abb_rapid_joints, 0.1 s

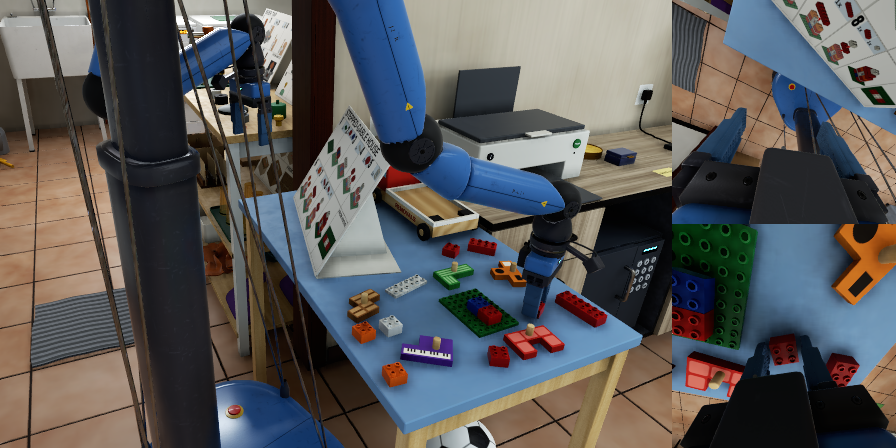R joints 29 14 60 0 -74 -130, 446 -417 19, 0 0 -100, 98 20 0, 42. L joints 2 -33 145 0 -112 -2, 223 222 247, 0 0 -100, 0 -100 0, 94. Torso joints 787. Base. Camera -453 -792 631, 61 65 -45, 74 -67 3
T_ROB_R: MoveAbsJ [28.8,14.0,59.6,-0.2,-73.6,-130.0], vmax, fine, tool0;
T_ROB_R: g_MoveTo 42.3;
T_ROB_L: MoveAbsJ [2.4,-32.7,144.9,0.0,-112.1,-2.4], vmax, fine, tool0;
T_ROB_L: g_MoveTo 94.0;
Set_torso [786.7];
Set_base [0.0,0.0,0.0];

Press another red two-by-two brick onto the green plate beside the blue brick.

T_ROB_R: MoveAbsJ [28.8,14.1,59.4,-0.2,-73.5,-130.0], vmax, fine, tool0;
T_ROB_R: g_MoveTo 2.3;
Set_base [0.1,-0.1,0.0];
